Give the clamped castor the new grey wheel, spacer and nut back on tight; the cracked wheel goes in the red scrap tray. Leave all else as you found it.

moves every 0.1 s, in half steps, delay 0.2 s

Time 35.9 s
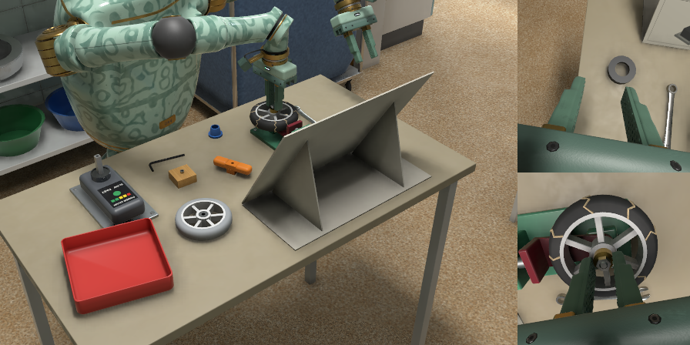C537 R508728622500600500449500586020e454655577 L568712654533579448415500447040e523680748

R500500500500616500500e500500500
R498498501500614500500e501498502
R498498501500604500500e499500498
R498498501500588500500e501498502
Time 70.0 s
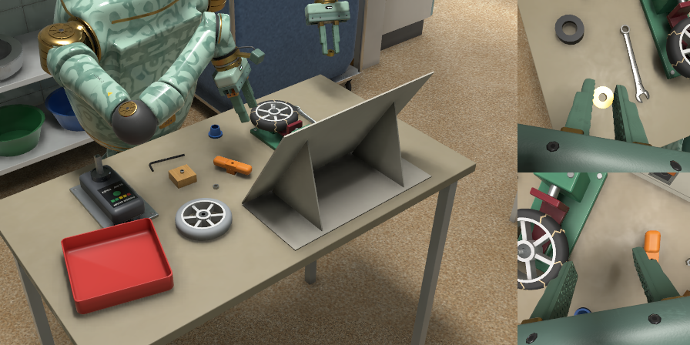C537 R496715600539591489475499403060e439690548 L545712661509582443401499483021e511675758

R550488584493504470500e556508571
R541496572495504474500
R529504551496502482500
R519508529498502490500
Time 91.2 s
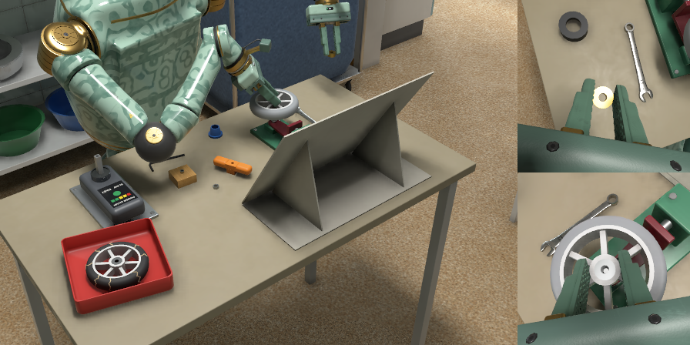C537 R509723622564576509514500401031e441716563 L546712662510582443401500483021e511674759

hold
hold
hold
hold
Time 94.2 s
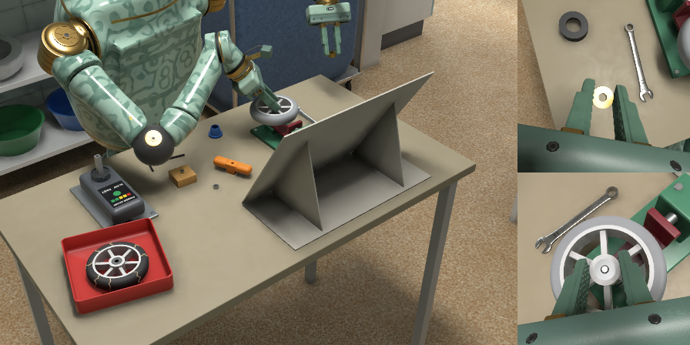C537 R510727622563577509514500401031e439718563 L546712662509582443401500483021e511675759

R498508501
R498510501
R498510501
R500508500
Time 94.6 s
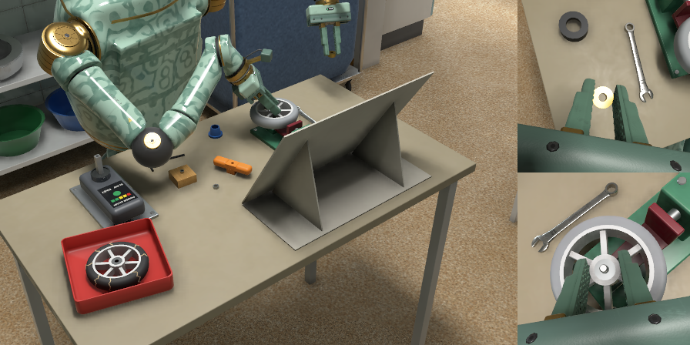C537 R509730622563577509514500401031e438719564 L546712662509582443401500483021e511675759

hold
R498500501
hold
hold
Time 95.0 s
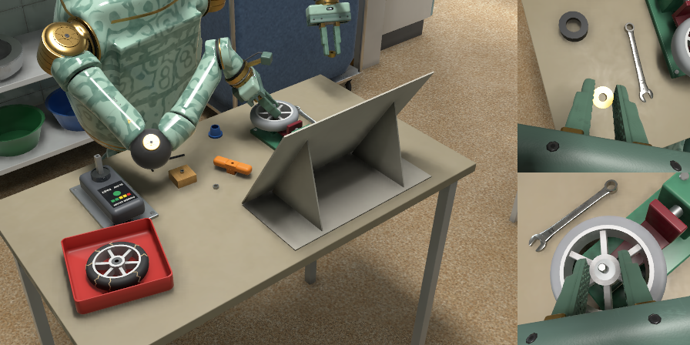C537 R510731622563577509514500401031e438720564 L546712662509582443401499483021e511674759

R498502501500500500514
hold
hold
hold
L495494498500502500500
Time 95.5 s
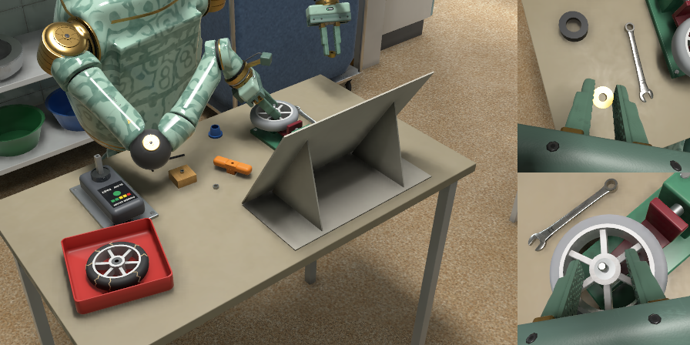C537 R509732622563577509514500401045e438720564 L546712662509582443401499483021e511675759

L488488490500506500500
R500492500 L476484475500512500500
R500482500e503498503 L458484456500520500500
R500470500 L441490438500528500500
R497456499 L431494427500534500500
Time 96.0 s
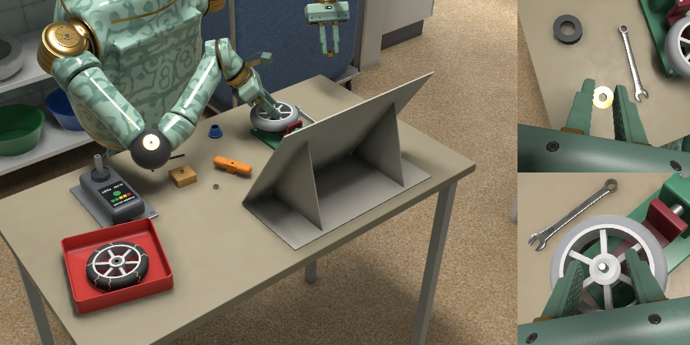C537 R510731622563577508514500401045e438720564 L542710658506582443401500489021e515676755

R494454489501500502505 L425500423500538500500
R484464474499502509500 L422504422498538501500
R474480452497508516500 L422510422498538501500
R459492430497512522500 L420516421500538500500
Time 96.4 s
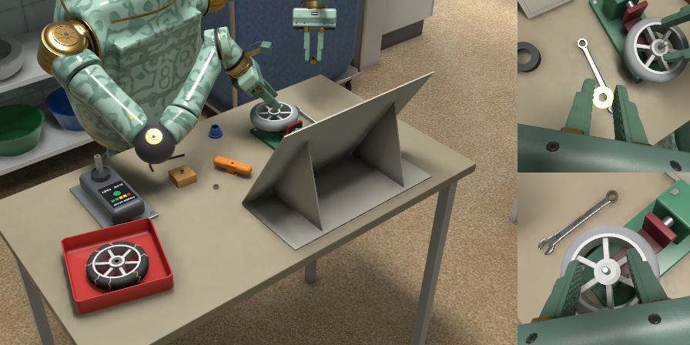C537 R509723621562578509514500401050e440714562 L528710643492582444401500514021e527681742

R451500413498512529500 L423522424500536500500e546524409
R447506407499514532500 L430528430500534500500
R444510405499514532500e455462442 L444534446498528501500
R444516405500514534500e449468446 L464538466497518499500
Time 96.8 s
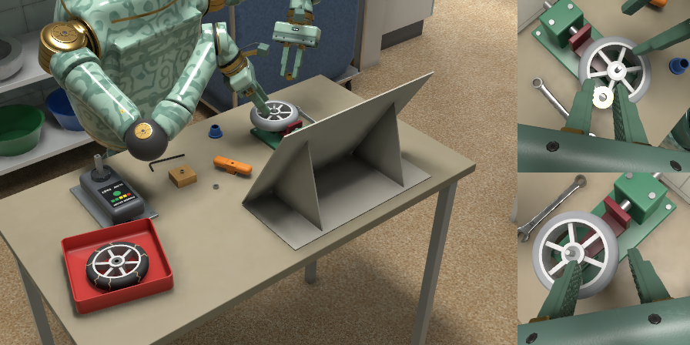C537 R502721608551586504507500400050e437707553 L514713629479582447407499537021e535685728

R444520405500514534500e446470452 L481536483
R444520405501514532500e443472455 L492528496500502500500
R443526408501514532500e445480460 L498518501
R446532411503514531500
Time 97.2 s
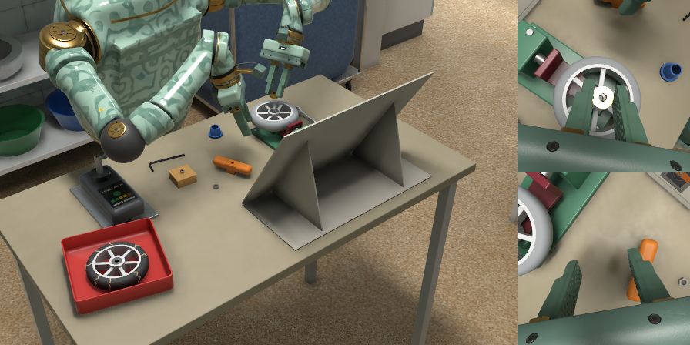C537 R489725586528596499495501400050e423699539 L505721621472582450413500550021e538691717

R452536420502514529500 L500502500
R459540434503510525500
R470540453502506518500
R482534475502504510500
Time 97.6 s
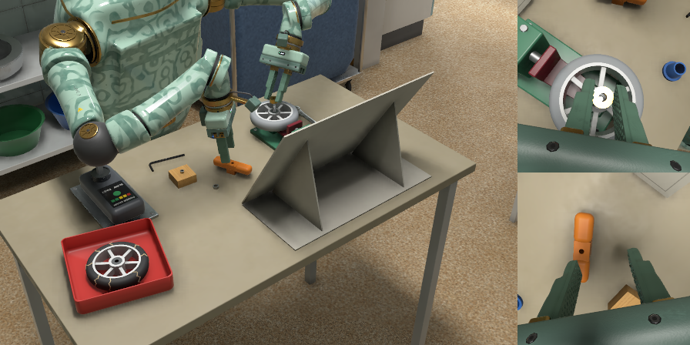C537 R478732568507600500486501401050e413697534 L505723621471582450413500550021e538691717

R492522490
R497510499
hold
hold
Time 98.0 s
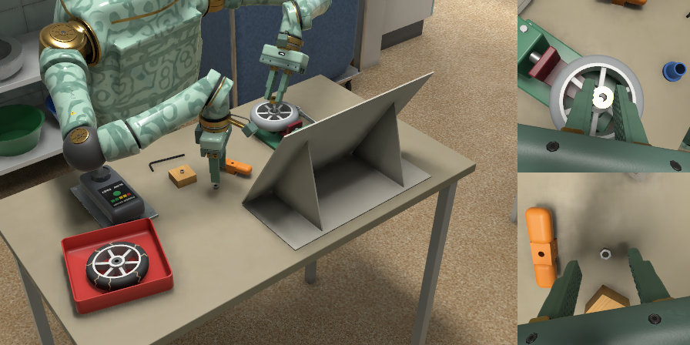C537 R475738563501600501483501401050e411700533 L505723621471582450413500550021e538691717

hold
R492508503498500501476
R486518503
R486530503498500501500
R492534503
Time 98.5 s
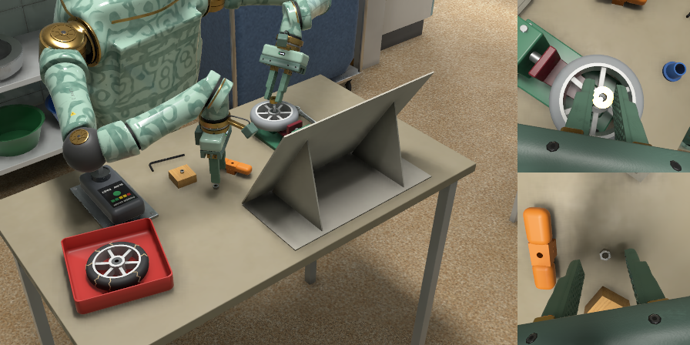C537 R474739563500600500483500401026e410701533 L505723621471582450413500550021e538691717

R498530501
R500522500
R498514501
R498510501
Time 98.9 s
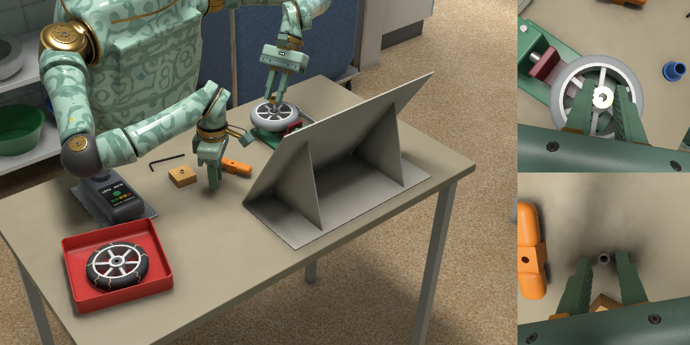C537 R473746564500600500483500401026e408705534 L505723621471582450413500550021e538691717

hold
hold
hold
R500500500500500500474
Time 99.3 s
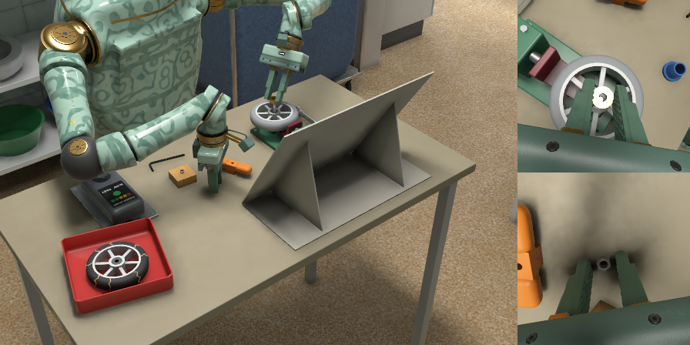C537 R473748564500600500483500401026e408706535 L505723621471582450413500550021e538691717

hold
hold
R499498503
hold
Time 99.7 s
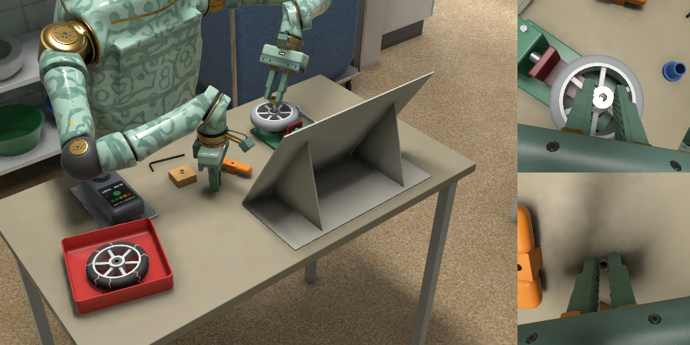C537 R473748564500600500483500401012e408706535 L505723621471582450413500550021e538691717

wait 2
L501502502
L501506504
L501508504
L499508503
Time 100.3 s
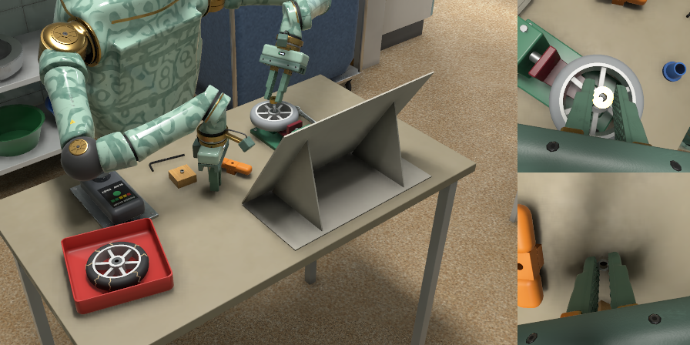C537 R473748564500600500483500401012e408706535 L506723621471582450413500550021e538692718

L498508501
L498510501
L501510502
L501510502
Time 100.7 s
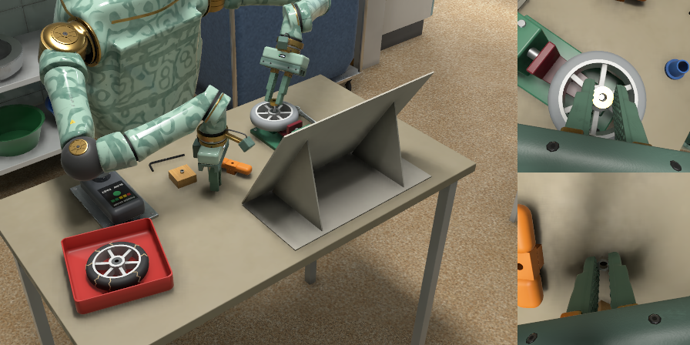C537 R473748564500600500483500401012e408706535 L506725621471582450413500550021e537692718

L500508500
L500508500
L501508502
L499510503
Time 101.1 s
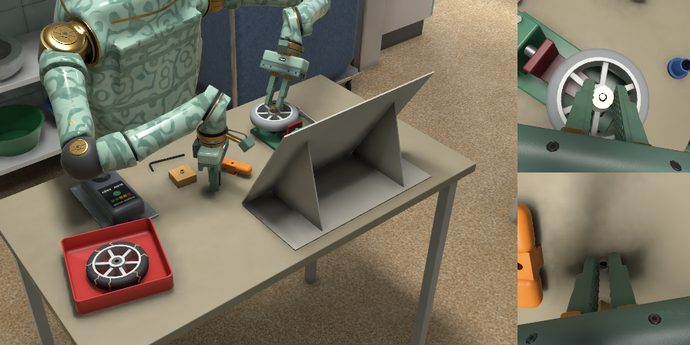C537 R473748564500600500483500401012e408706535 L506728621471582450413500550021e537693718

L498498501
hold
L500500500
hold
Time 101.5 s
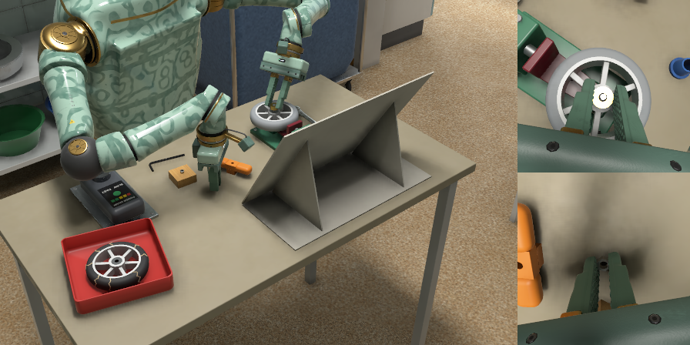C537 R473748564500600500483500401012e408706535 L506728621471582450413500550021e537693718

hold
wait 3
L501502502
hold
hold
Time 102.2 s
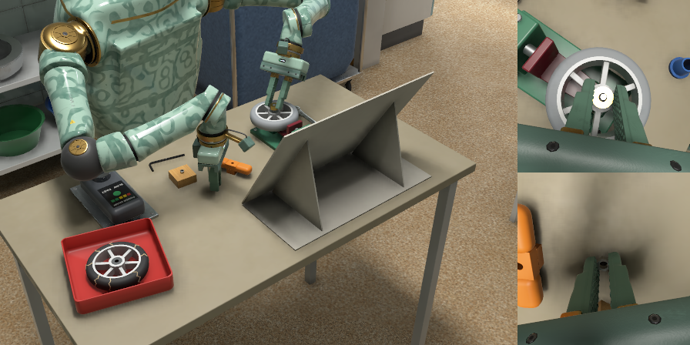C537 R473748564500600500483500401012e408706535 L506728621471582450413500550021e537693718

L499502504
hold
L497502503
L496502501
L497502499
L499502498
